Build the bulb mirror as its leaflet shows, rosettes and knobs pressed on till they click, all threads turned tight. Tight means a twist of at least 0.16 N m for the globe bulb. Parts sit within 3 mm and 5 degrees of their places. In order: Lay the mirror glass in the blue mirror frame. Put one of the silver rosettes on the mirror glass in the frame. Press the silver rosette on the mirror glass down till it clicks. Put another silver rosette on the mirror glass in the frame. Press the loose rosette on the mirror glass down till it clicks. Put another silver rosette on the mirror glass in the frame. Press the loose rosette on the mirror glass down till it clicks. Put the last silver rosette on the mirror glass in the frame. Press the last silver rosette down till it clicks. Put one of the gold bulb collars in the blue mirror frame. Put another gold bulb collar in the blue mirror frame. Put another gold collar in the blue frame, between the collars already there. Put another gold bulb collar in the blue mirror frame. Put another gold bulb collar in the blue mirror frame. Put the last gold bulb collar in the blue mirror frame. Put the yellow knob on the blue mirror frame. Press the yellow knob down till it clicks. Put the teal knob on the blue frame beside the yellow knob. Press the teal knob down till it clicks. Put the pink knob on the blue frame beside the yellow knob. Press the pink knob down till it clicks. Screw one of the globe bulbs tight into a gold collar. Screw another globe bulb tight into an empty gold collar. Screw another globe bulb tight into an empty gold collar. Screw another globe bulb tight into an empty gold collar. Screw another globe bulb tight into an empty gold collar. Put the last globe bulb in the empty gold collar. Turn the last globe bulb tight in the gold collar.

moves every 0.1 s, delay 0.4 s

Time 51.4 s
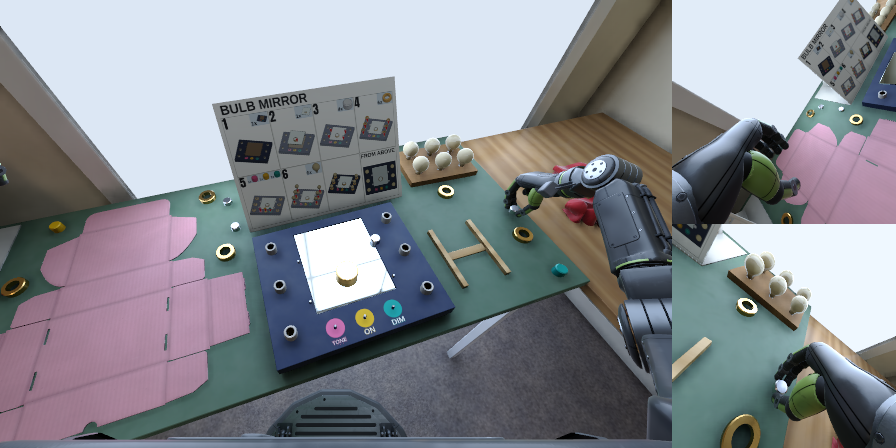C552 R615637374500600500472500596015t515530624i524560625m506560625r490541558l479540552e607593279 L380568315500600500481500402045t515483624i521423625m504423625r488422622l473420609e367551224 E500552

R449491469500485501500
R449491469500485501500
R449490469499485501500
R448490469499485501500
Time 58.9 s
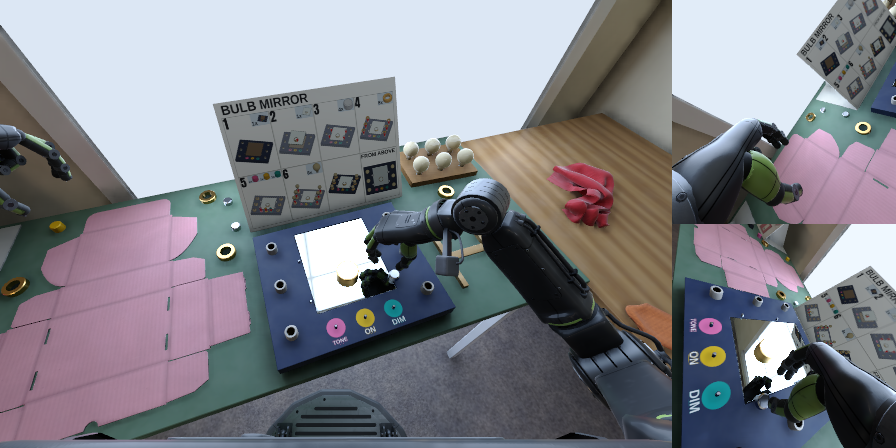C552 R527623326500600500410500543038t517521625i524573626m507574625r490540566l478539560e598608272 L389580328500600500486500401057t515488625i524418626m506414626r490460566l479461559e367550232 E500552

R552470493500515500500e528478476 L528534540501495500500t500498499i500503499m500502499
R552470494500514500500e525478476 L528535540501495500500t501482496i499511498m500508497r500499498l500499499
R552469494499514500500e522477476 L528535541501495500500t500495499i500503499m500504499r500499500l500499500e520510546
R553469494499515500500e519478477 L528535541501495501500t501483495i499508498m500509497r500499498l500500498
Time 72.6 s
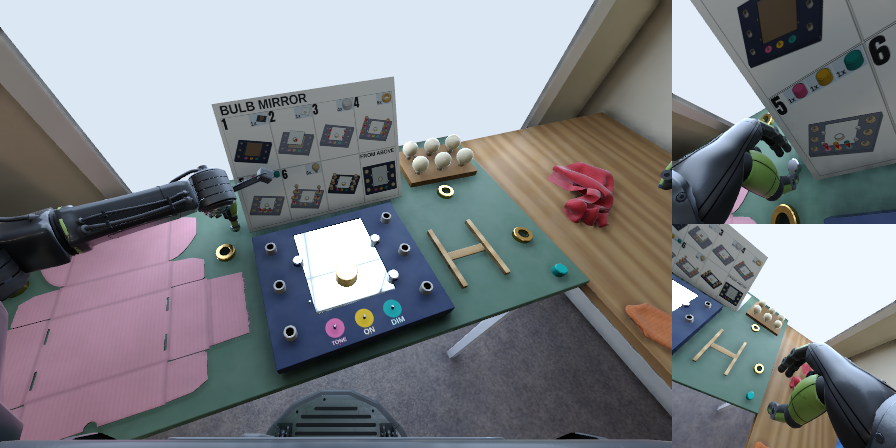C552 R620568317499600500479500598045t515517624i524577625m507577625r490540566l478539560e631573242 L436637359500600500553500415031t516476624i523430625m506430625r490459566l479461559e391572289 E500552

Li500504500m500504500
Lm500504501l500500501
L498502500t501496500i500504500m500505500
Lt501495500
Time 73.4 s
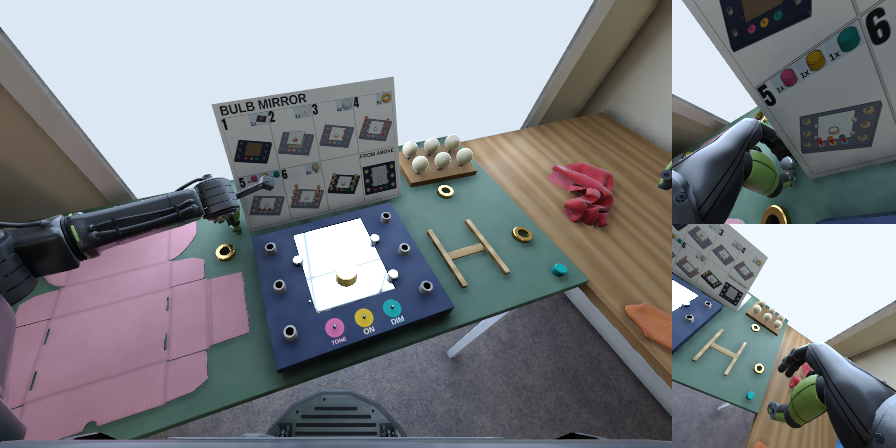C552 R620568317499600500479500598045t515517624i524577625m507577625r490540566l478539560e631573243 L436641359500600500553500415019t514472625i524439625m507438626r490459566l478461560e392575289 E500552

Li499505499m500506498r500500497l501499497
Lt501488497r500500497
Lm500506498l500500498
L499500499t500488497r500500497l500500498
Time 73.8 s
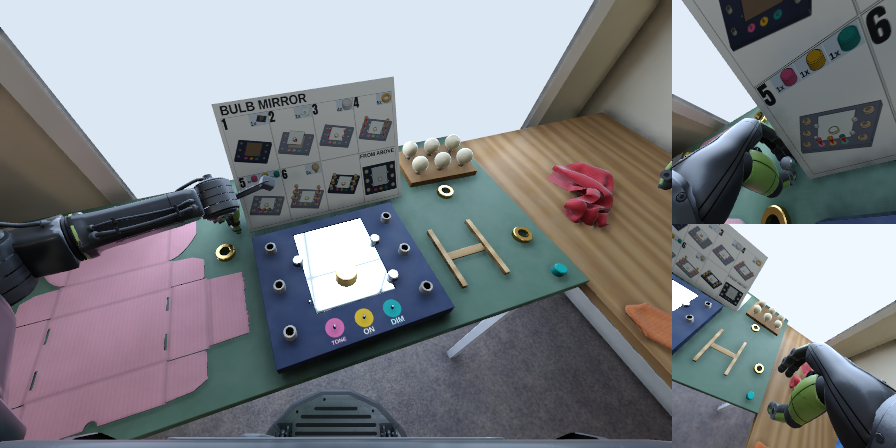C552 R620568317499600500479500598045t515517624i524577625m507577625r490540566l478539560e631573243 L436641359501600500553499415016t515470624i523440625m506438625r490460564l479461558e392575289 E500552

L499494499
L499484499i499505498r500499497l500499498e498490502
L499466500
L500451499t500489497r500499497l500499498
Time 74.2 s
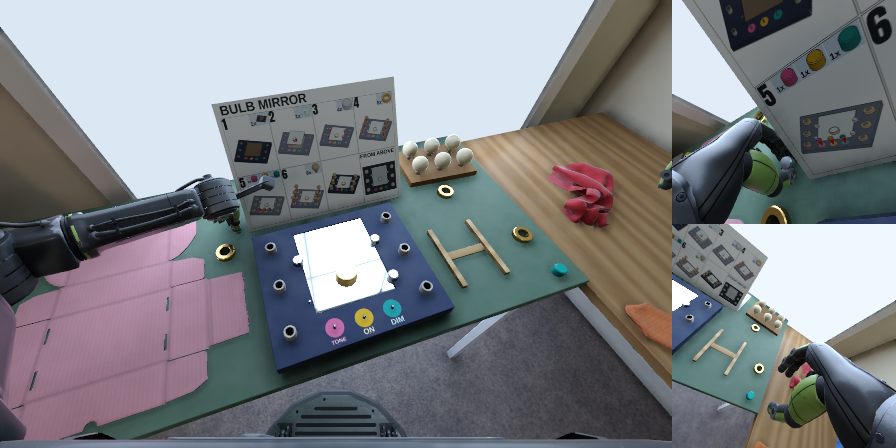C552 R620568317499600500479500598045t515517624i524577625m507577625r490540566l478539560e631573243 L436641359500600500553500415015t515469624i523440625m506438625r490460561l479460555e392575289 E500552

L500444498
L501443497499501500500
L506452492499508500500r500499499l500499499e493479498
L512465486500517500500e491483494
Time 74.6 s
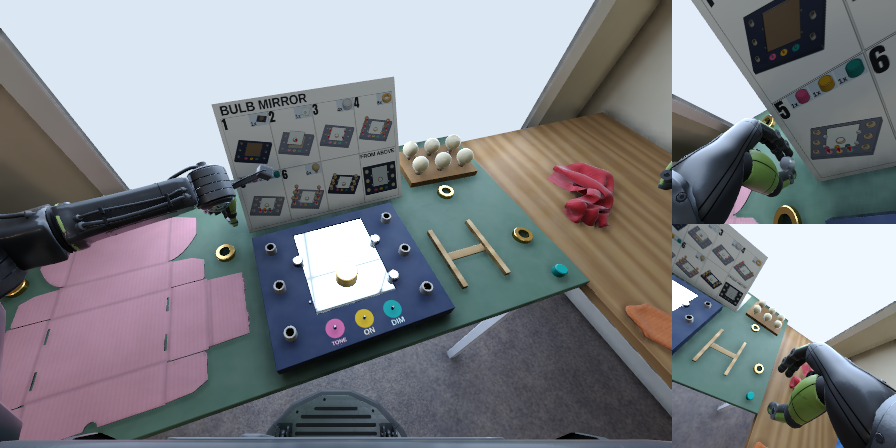C552 R620568317499600500479500598045t515517624i524577625m507577625r490540566l478539560e631573242 L436628359500600500553500415015t515469624i523440625m506438625r490459558l478459553e390569289 E500552

L519484479500524500500e488491489
L522499475500529500500e487498486
L524506473500531500500e487501485
L525508473500532499500e489502486
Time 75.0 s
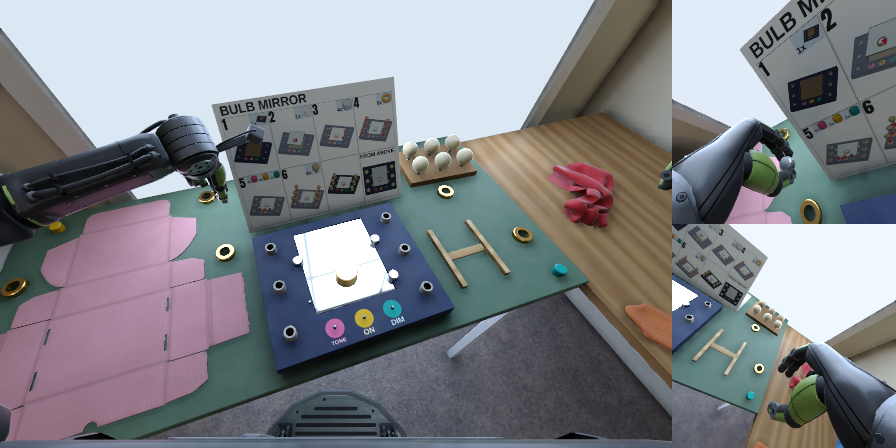C552 R620568317499600500479500598045t515517624i524577625m507577625r490540566l478539560e631573242 L438610357500600500545500411015t515469624i523440625m506438625r490458556l478458551e388562289 E500552

L526508473500532499500e491501488
L526508472500532500500
L526507472500532500500
L525507472499532499500
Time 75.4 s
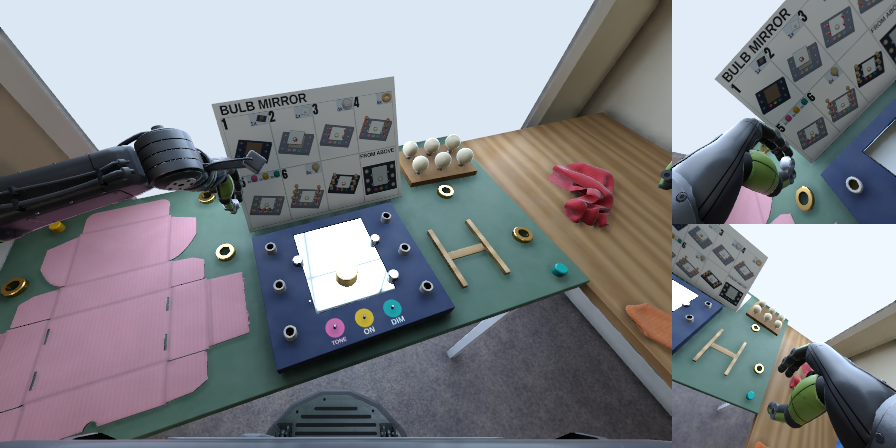C552 R620568317499600500479500598045t515517624i524577625m507577625r490540566l478539560e631573243 L450609345500600500497500400015t515469624i523440625m506438625r490458556l478458551e382560283 E500552

L525507472500532499500
L525507472500532500500
L526507472500533500500
L527507472500533500500e508499511
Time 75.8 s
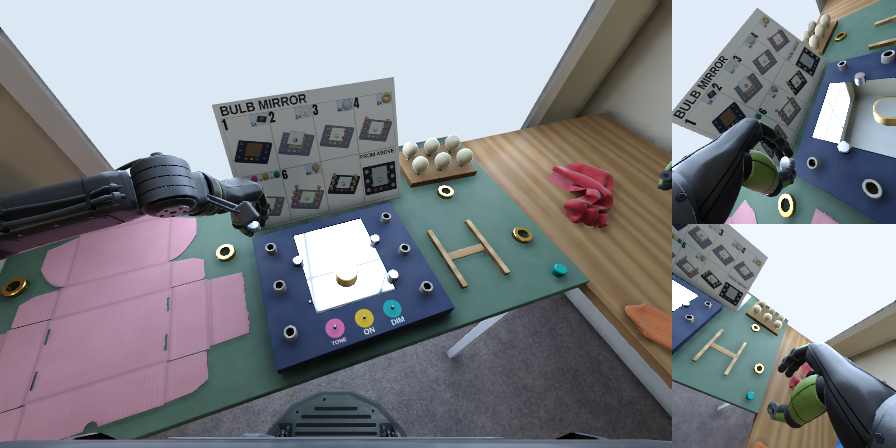C552 R620568317499600500479500598045t515517624i524577625m507577625r490540566l478539560e631573242 L460613334499600500456500410015t515469624i523440625m506438625r490458556l478458551e380561280 E500552

L526507472500532500500
L525506473500532499500
L525507473499531499500
L523509475499529500500
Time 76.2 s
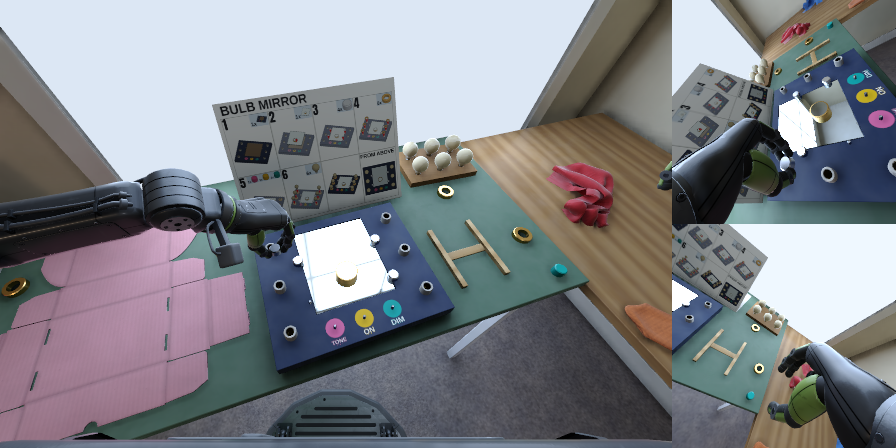C552 R620568317499600500479500598045t515517624i524577625m507577625r490540566l478539560e631573243 L472616322499600500419500442015t515469624i523440625m506438625r490458556l478458551e381562281 E500552

L517516481500522500500
L510522488500514500500t499489497r500499500
L503518494500507500500
L500509497
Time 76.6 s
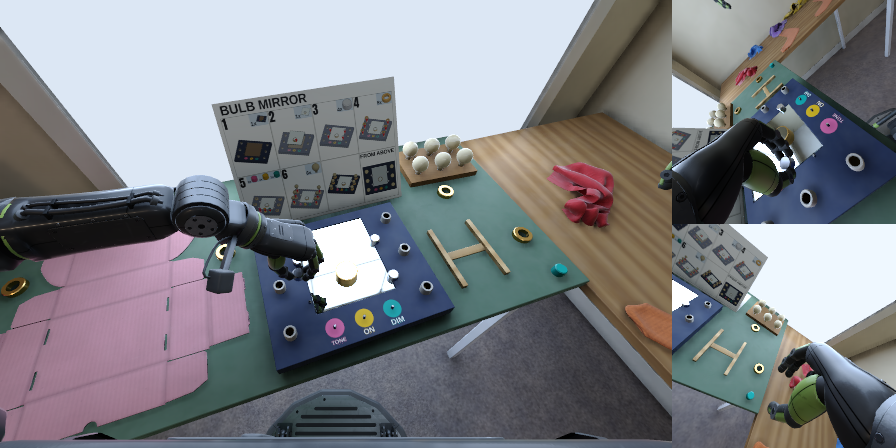C552 R620568317499600500479500598045t515517624i524577625m507577625r490540566l478539560e631573243 L483619311500600500401500485015t515469624i523440625m506438625r490458556l478458551e386563287 E500552

L499503499
hold
hold
hold
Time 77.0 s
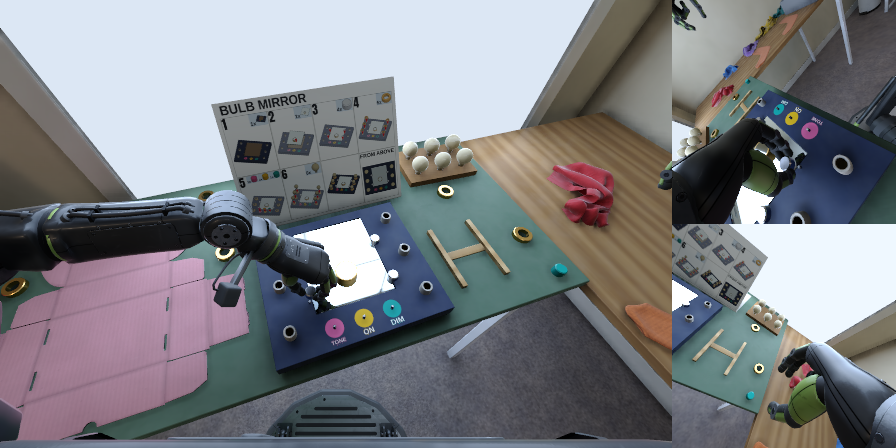C552 R620568317499600500479500598045t515517624i524577625m507577625r490540566l478539560e631573242 L487627306499600499400500504015t513469624i523440625m506438625r490457556l478458551e391568291 E500552

hold
L497503496502500499500
L495507493503500499500
L496509494
L498510497
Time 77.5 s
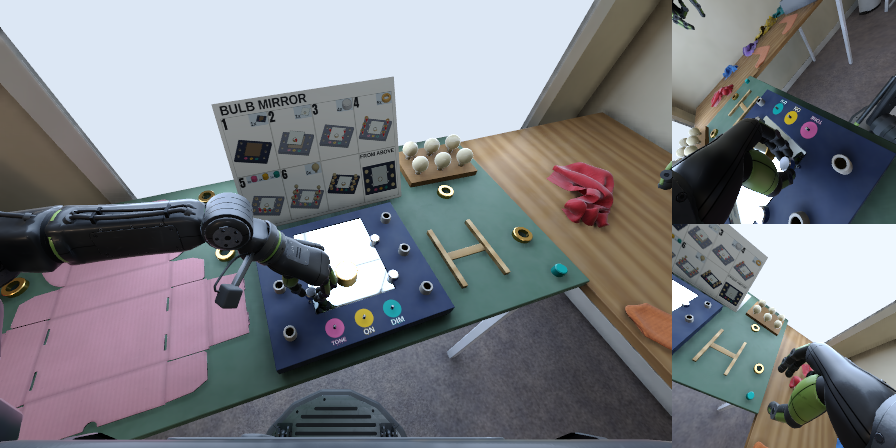C552 R620568317499600500479500598045t515517624i524577625m507577625r490540566l478539560e631573242 L487627306500600499400500503015t513469624i523440625m506438625r490457556l478458551e391568291 E500552

L499508499
L499505499
L499502499
hold
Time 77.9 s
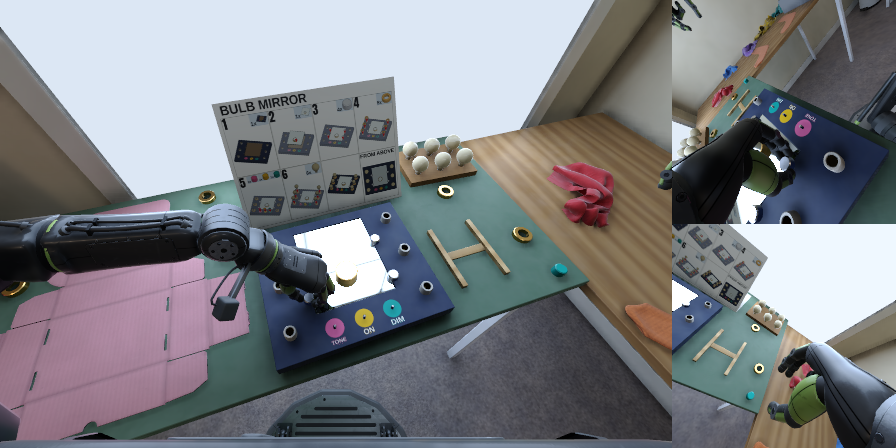C552 R620568317499600500479500598045t515517624i524577625m507577625r490540566l478539560e631573243 L486631305501600502400500503015t513469624i523440625m506438625r490457556l478458551e390570290 E500552

hold
L499500500t501495499i500502500m500504499
Lt501500500i500501500m500501500
L499500499t500502500i500498500m500498500
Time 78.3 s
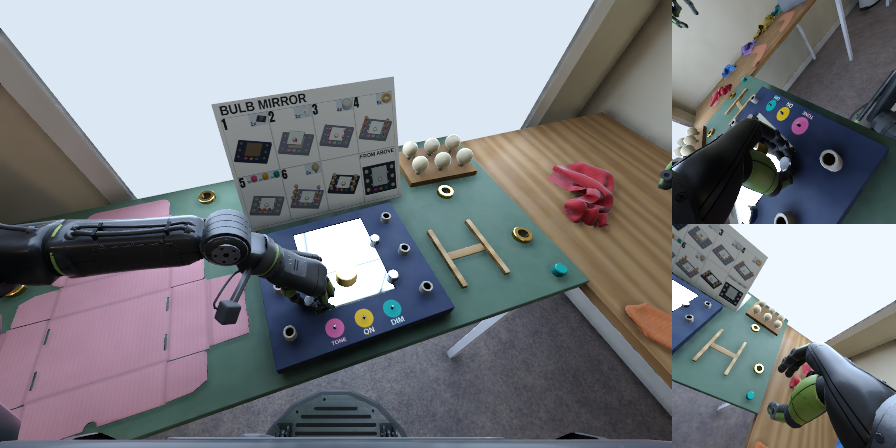C552 R620568317499600500479500598045t515517624i524577625m507577625r490540566l478539560e631573242 L486633304501600502400500503015t513469624i523440625m506438625r490457556l478458551e390571289 E500552

L499500499t499504500i500496500m500496500
L499495499499500500500t500506500i500492500m500492500r500501502l500501501e501494503
L500489500498500500500t501507500i500492500r500500504l501502505
L503486500t501504500r500501504l500501503
L507488500499500500500t501501500m500499499r500503504l501502506
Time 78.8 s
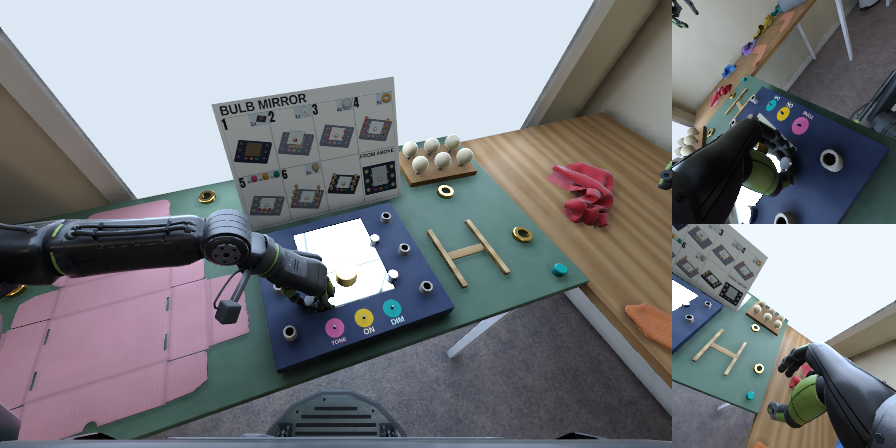C552 R620568317499600500479500598045t515517624i524577625m507577625r490540566l478539560e631573243 L486633305501600502400501503018t514471624i523439625m506437626r490457556l478458551e390571289 E500552

L514493501r500502504
L518498502m500501500r500502504
L512502501r500500502l500500502
L504505500r500500502
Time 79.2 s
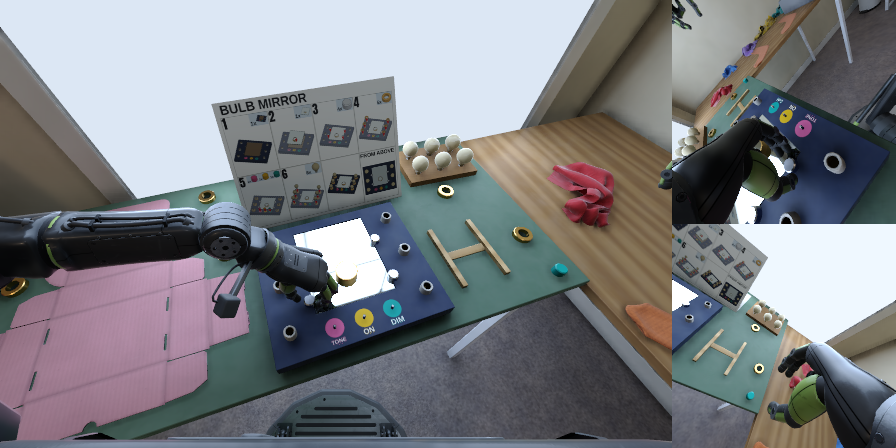C552 R620568317499600500479500598045t515517624i524577625m507577625r490540566l478539560e631573242 L487629305500600500400500503032t514477624i523431625m506429626r490458560l478460554e391568291 E500552

L499506499
L498506499r500500502
L498507499
L499509499
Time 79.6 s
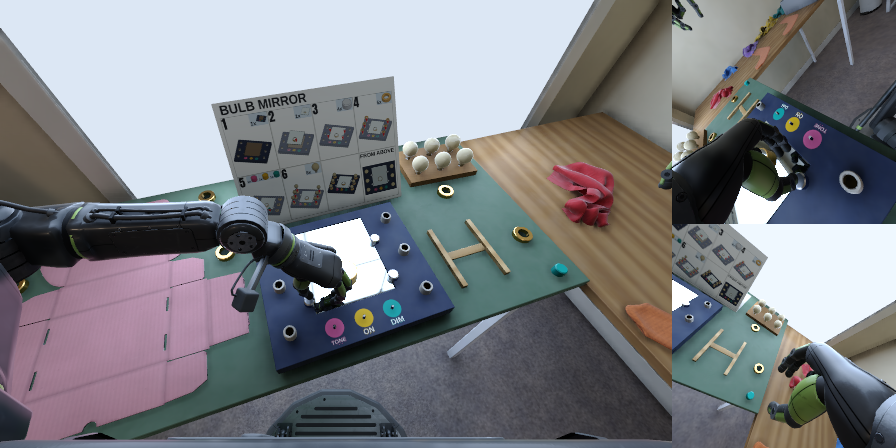C552 R620568317499600500479500598045t515517624i524577625m507577625r490540566l478539560e630573242 L493628305500600499400500503032t514477624i523430625m506430625r490460564l479461558e396569295 E500552

Lt501500501
hold
hold
R498505505t500496500i500504500m500504500 L497504499
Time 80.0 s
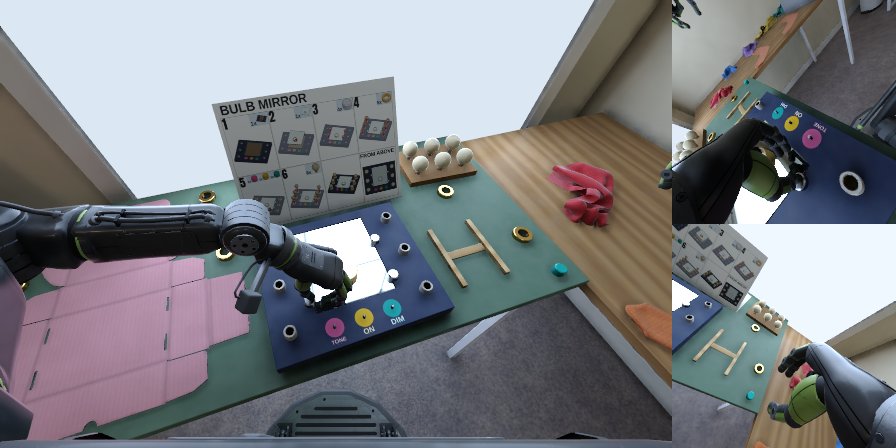C552 R620568317500600500479500598045t515517624i524577625m507577625r490540566l478539560e631573243 L493630306500600500400500503031t515476624i523430625m506430626r490460566l478461559e396570295 E500552

R497514510 L497498499
R497526518 L497491499500499499500
R496537525500499499500 L494482500500498499500t501506500i500494501m500494500
R496544529 L483475501500494499500t500507500i500493501m500493500
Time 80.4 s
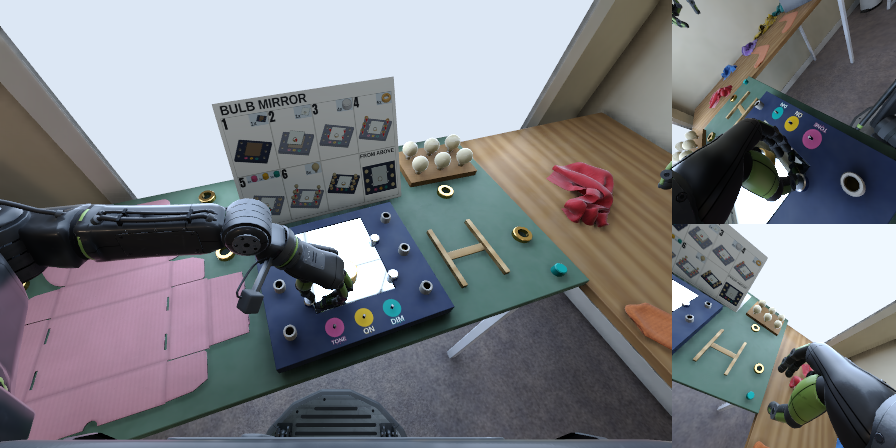C552 R620568317499600500479500598045t515517624i524577625m507577625r490540566l478539560e631573243 L493630306499600500400499503032t515477624i523430625m506430626r490460566l478461559e397570296 E500552

R496547531501498500500 L469472501500490500500
R495548532 L456471502500485500500i500498500
R495548533501499500500 L447472504500482500500e459479455
R495548533501499500500 L443472504500480500500e460478447
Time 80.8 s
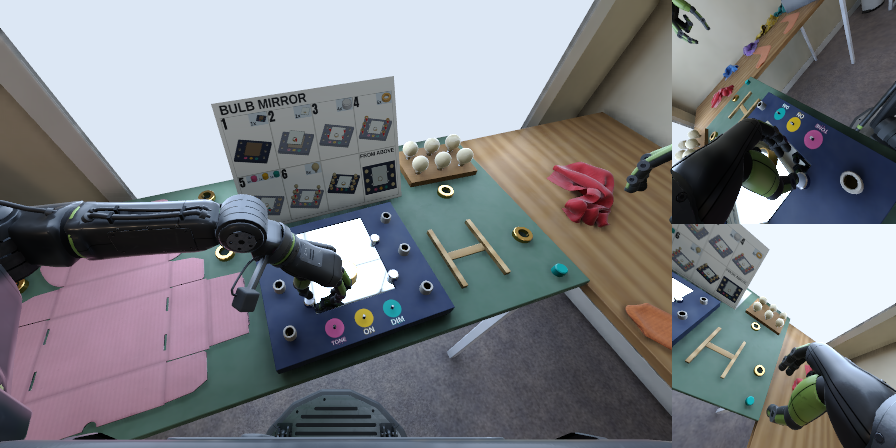C552 R619579325500600499479501598053t515513624i524581625m507581625r490540566l478539560e630576243 L492626306500600500400500502033t515477625i523429625m506429626r490460566l478461559e395568295 E500552

R496549533501499500500 L443472504500480500500e466479444
R496549532501498499500 L444472504500481500500
R496547530 L444472504500481500500
R497541521 L444472504500480500500
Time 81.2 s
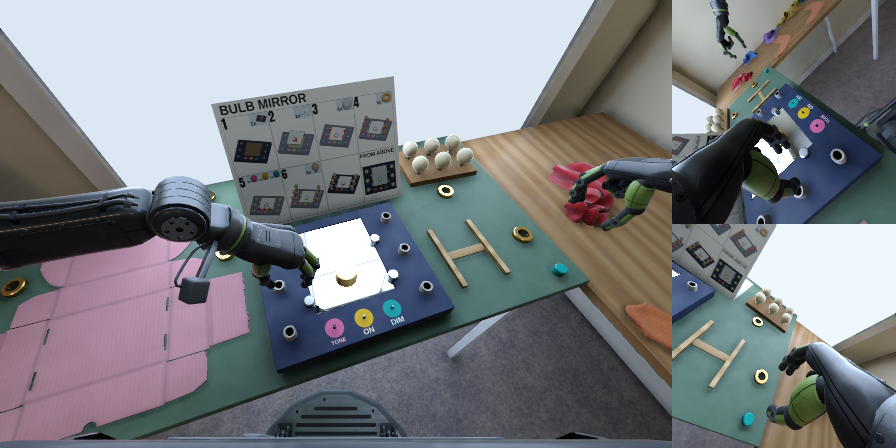C552 R617603341499600499476501597053t515513624i524581625m507581625r490540566l478539560e627582249 L472613307500600500403500477045t515483625i523424626m506423626r490460566l478461559e376558274 E500552

R498532511 L444472503500480500500
R499520503501500500500 L444472503499481500500
R500510500 L444472503499481500500
L444472504500481500500
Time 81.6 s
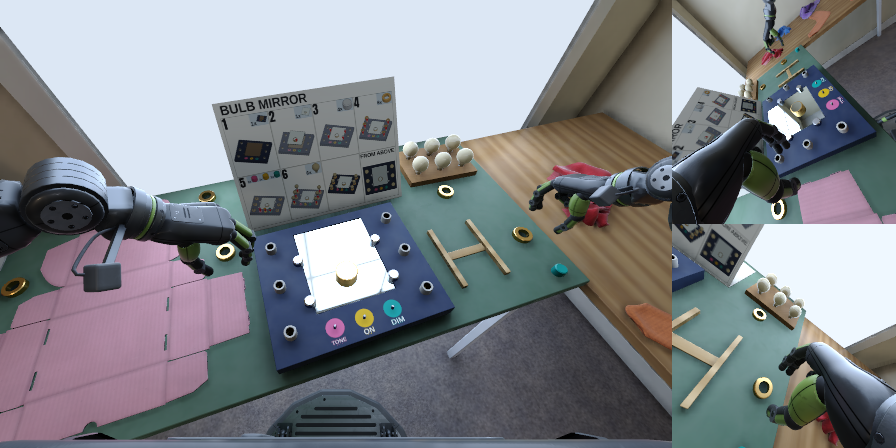C552 R616622353500600499474501597053t515513624i524581625m507581625r490540566l478539560e621589257 L451602309500600500412500453045t515483625i523424626m506423626r490460566l478461559e368553255 E500552

L444472504500480500500
L445472504500480500500
L445473504500480501500e500502486
L445473504500481501500e501504493
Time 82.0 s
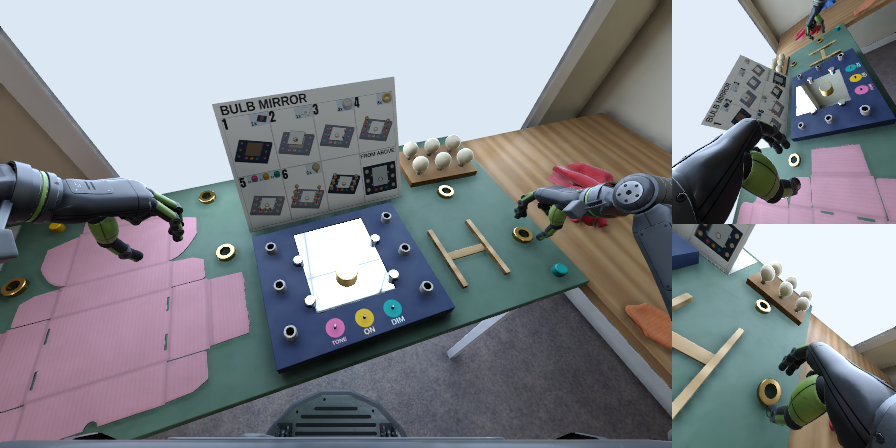C552 R615632356500600500474500597053t515513624i524581625m507581625r490540566l478539560e618594259 L427591311500600500430500429045t515483625i523424626m506423626r490460566l478461559e366550234 E500552

L447473503499481500500
L455477503499484500500
L466482502500488500500
R500500500 L479489502500492501500
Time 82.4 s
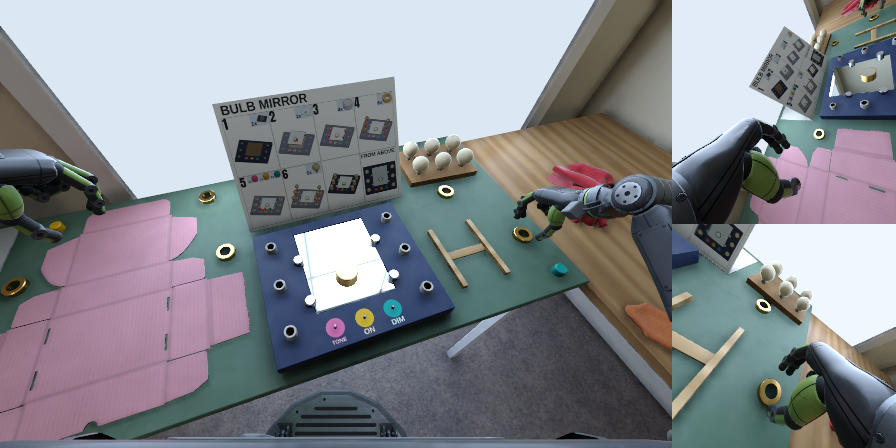C552 R615632356500600500474500597053t515513624i524581625m507581625r490540566l478539560e618594259 L402579313500600500455500411045t515483625i523424626m506423626r490460566l478461559e367550224 E500552

L490494501500496501500
L497497500
hold
R500499499
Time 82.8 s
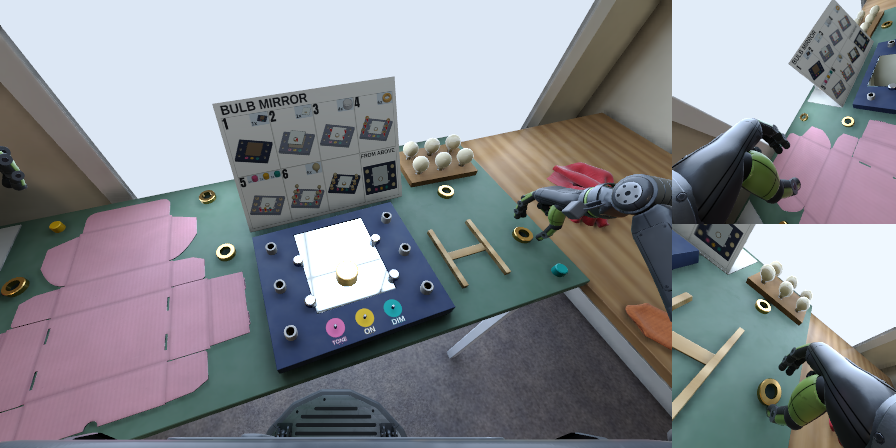C552 R615632356500600500474500597053t515513624i524581625m507581625r490540566l478539560e618594259 L383569315501600500477500403045t515483625i523424626m506423626r490460566l478461559e367550224 E500552

hold
hold
hold
R501500500
L501500500
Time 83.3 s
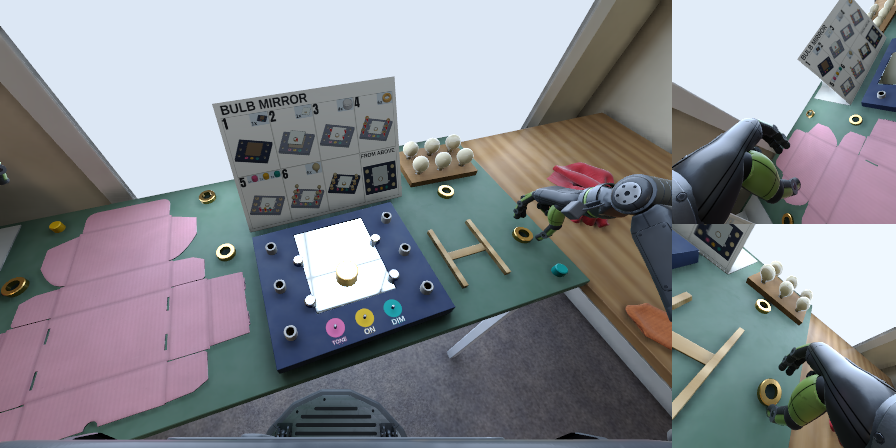C552 R615632356500600500474500597053t515513624i524581625m507581625r490540566l478539560e618594259 L380567315500600500481500402045t515483625i523424626m506423626r490460566l478461559e367550224 E500552

R501499500
hold
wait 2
R500505499
R500511498
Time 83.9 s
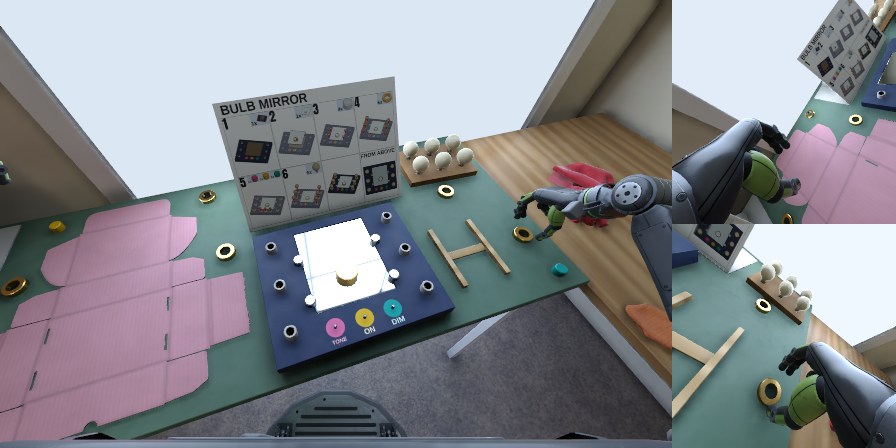C552 R616632356500600500474500597053t515513624i524581625m507581625r490540566l478539560e618594259 L380568315500600500481500402045t515483625i523424626m506423626r490460566l478461559e367550224 E500552

R500515498
R500516499t500506500i500494500m500494500
R500512499i500489500m500489500
R500507499t500506500i500495500m500493500
Rt500504500i500495500m500495500
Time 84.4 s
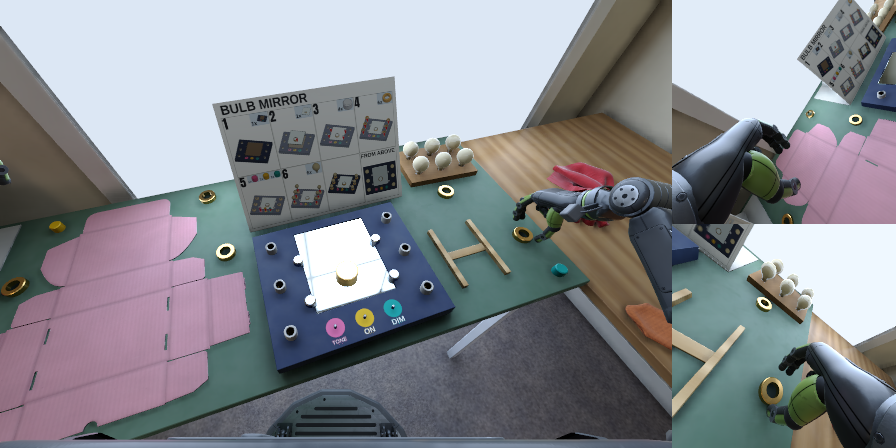C552 R616635356500600500474500597053t515513624i524581625m507581625r490540566l478539560e618594259 L380568315500600500481500402045t515483625i523424626m506423626r490460566l478461559e367550224 E500552

Rt500501500i500499500m500499500
Rt500506499i500495499m499497499r500500499l501500499
Rt501512498i499493499m499494498r500500497l501500497
Rt501514497i499493498m500493498
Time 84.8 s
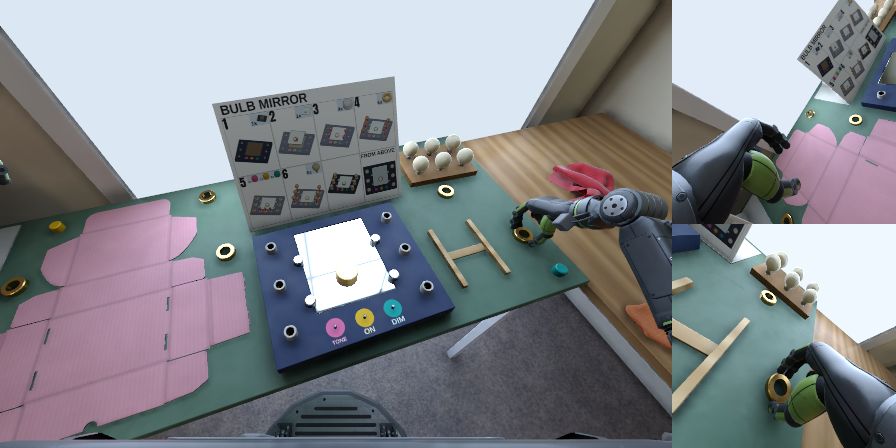C552 R616640356500600500474500597040t515518624i524573626m507573625r490540566l478539560e617596259 L380568315500600500481500402045t515483625i523424626m506423626r490460566l478461559e367550224 E500552

Rt501515497i499491498m500493498r500500497l501500497
Rr500500497l501500497
Rt501512498i499492499m500494499
Rt501509499i499493499m500495499r500500497l500500498
Rr500501497l500500498
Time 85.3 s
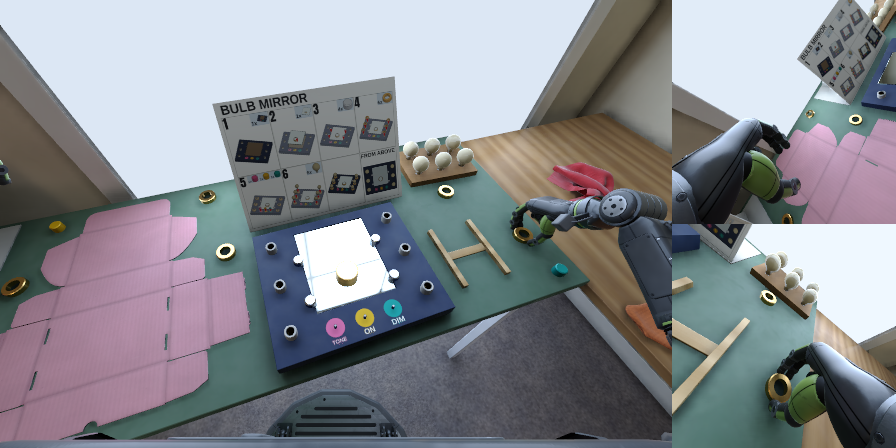C552 R616640356500600500474500597037t515520624i524572625m506571625r490540563l479539557e617596259 L380568315500600500481500402045t515483625i523424626m506423626r490460566l478461559e367550224 E500552

R500499500t501512498m500494499l500500498
R499492499500499500500t501511498m500495499r500501498l500501498
R495484497500497500500i499494499m500496499r500501498
R484480490500493500500
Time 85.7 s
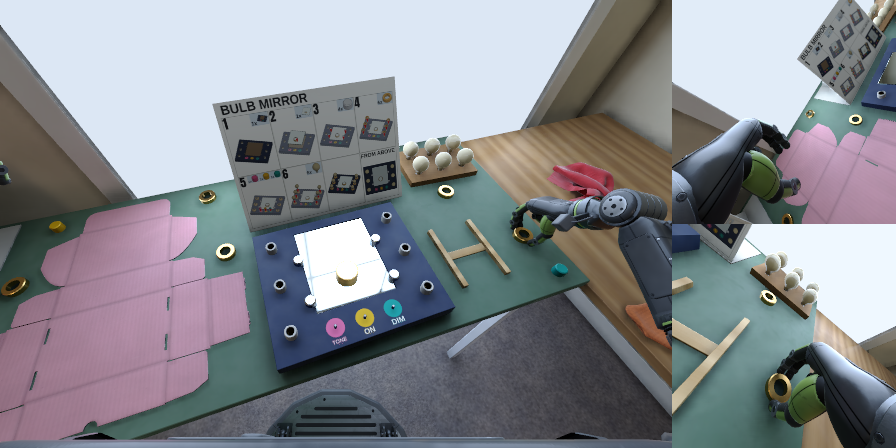C552 R616640356500600500474500597037t515519624i524572625m506571625r490540560l479539554e617596259 L380568315500600500481500402045t515483625i523424626m506423626r490460566l478461559e367550224 E500552

R471481482500487500500r499501499l500501499
R459482475500482500500m500495498r499501499
R451484471500478500500t501512498i499493499m500494498l500501499
R447486469500476501500t501514497i499492498r500502499l500501499
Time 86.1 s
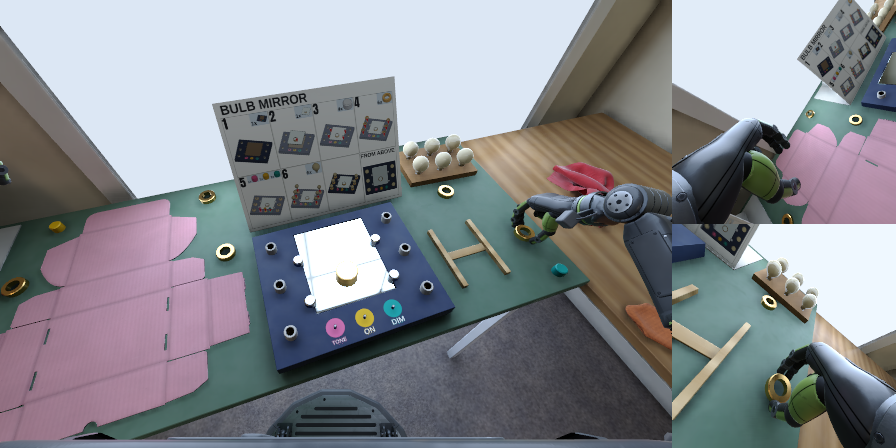C552 R614636355500600500471500596037t515519624i524572625m506571625r490541557l479540552e617595258 L380568315500600500481500402045t515483625i523424626m506423626r490460566l478461559e367550224 E500552

R446486469499476501500t501515497m500494498
R446486468499476501500r500501500
R446486468500475501500
R446486469500475501500
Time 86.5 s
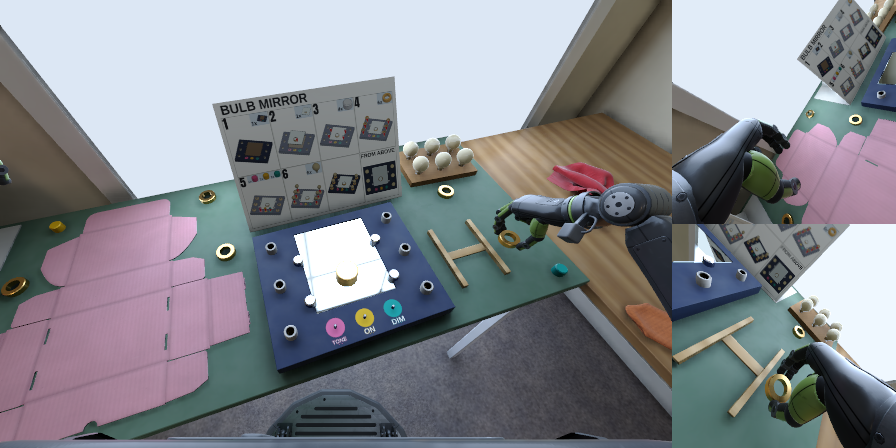C552 R595629344501600500445500584037t515519624i523572625m506571625r490542556l478541551e621593252 L380568315500600500481500402045t515483625i523424626m506423626r490460566l478461559e367550224 E500552

R446486469500476501500e491508512
R449487471499477501500
R454490474499479501500
R465501480500484501500 L501499500
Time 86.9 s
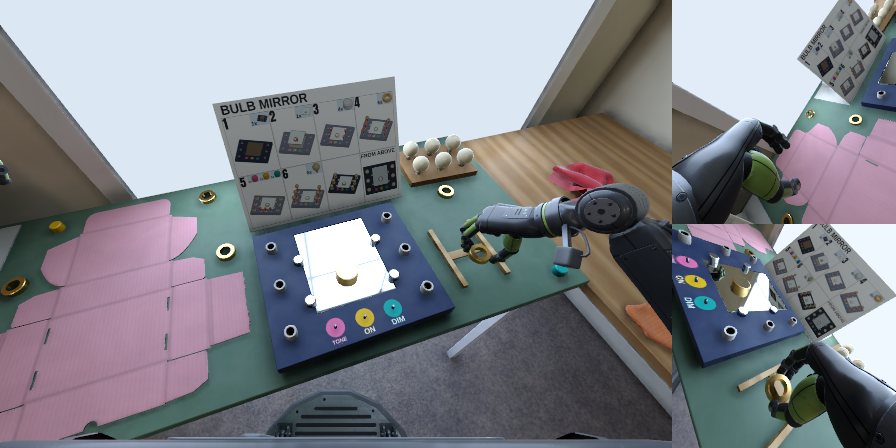C552 R569622328500600500416500555037t515519624i523571625m506571625r490543556l478542550e621593252 L380568315500600500481500402045t515483625i523424626m506423626r490460566l478461559e367550225 E500552

R477511486500489501500t501512498i500493499m500495499
R489513492t501511498i500494499
R497509497500499500500t501510498m500496499
R500505500500500500500
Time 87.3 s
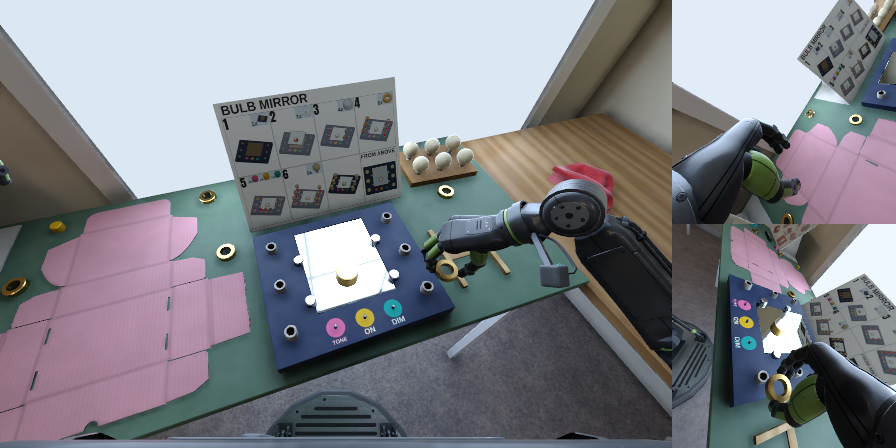C552 R551619317500600500404500529037t515520624i523571625m506571625r490543556l478542550e617596257 L380568315500600500481500402045t515483625i523424626m506423626r490460566l478461559e367550224 E500552

Ri499494499
hold
hold
hold
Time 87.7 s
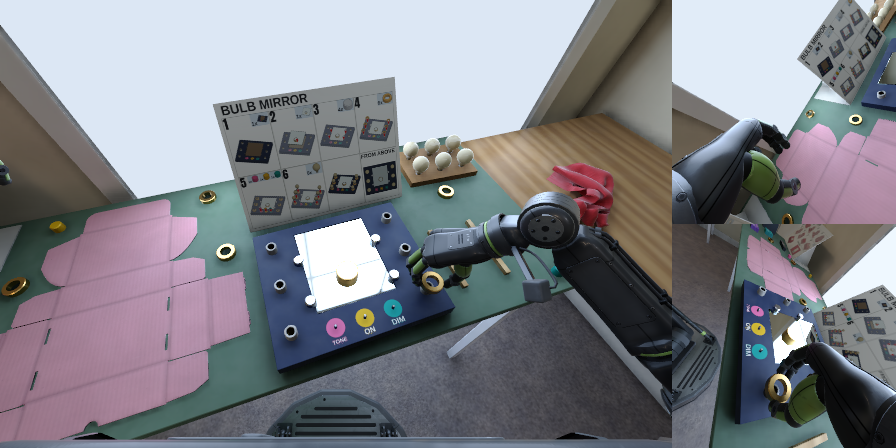C552 R546624315500600500403500523037t515519624i524572625m507571625r490543556l478542550e615599257 L380568315500600500481500402045t515483625i523424626m506423626r490460566l478461559e367550224 E500552

R501502501
R501506503
R500510502
R500511501
R501511500
R501510499
